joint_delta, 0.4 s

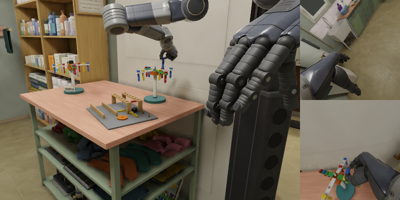R joints 13 79 115 127 -19 -30 5, 56 -602 1091, 19 -73 -66, -96 -27 1, 9, tips 15 30 124, 15 62 125, 7 44 69, -10 41 61, -22 40 55. L joints -60 -55 117 127 77 -93 -6, 284 405 1129, 0 0 -100, -100 0 0, 96, tips 15 12 123, 21 -106 124, 4 -106 125, -13 -107 122, -28 -104 102. Torso joints 699. Base. Camera 486 626 1215, -26 -92 -28, -96 27 0

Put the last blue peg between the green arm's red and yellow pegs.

R492475528480540529524491t501505499i501497499m500500500r500500500l500500500 L501500500500500500500500 B500500500
